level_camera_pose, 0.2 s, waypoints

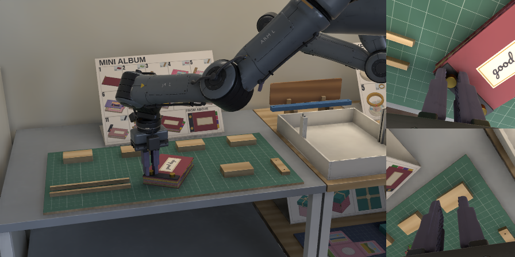R 203 511 1641, -17 98 4, 95 17 -24, 22. L -125 651 1308, 0 100 0, 93 0 37, 15. Base. Camera 702, 0 37 93, 100 1 0
R551628660483598504595517476022 L469663577500600500593500537015 B500500500

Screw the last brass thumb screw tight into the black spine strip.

R551628660484599504596517476022 L469663577500600500593500537026
